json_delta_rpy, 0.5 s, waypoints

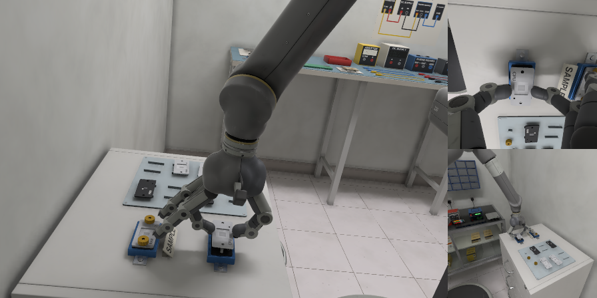R 564 186 34, 5 0 -100, 99 15 5, 32, tips 0 -30 158, 30 116 164, 0 25 160, -30 116 164. Camera 529 762 463, 8 -91 -40, -98 -14 12

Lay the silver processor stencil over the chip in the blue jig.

{"arm": {"position": {"x": -0.2, "y": 0.9, "z": -0.8}, "rotation": {"roll": 0.4, "pitch": 0.3, "yaw": 0.0}, "grip": 0.19, "thumb": {"thumb_x": 0.0, "thumb_y": 1.4, "thumb_z": -0.6}, "index": {"index_x": 0.0, "index_y": 0.4, "index_z": -0.5}, "middle": {"middle_x": 0.0, "middle_y": -2.4, "middle_z": -0.8}, "ring": {"ring_x": 0.0, "ring_y": -0.1, "ring_z": -0.2}}}
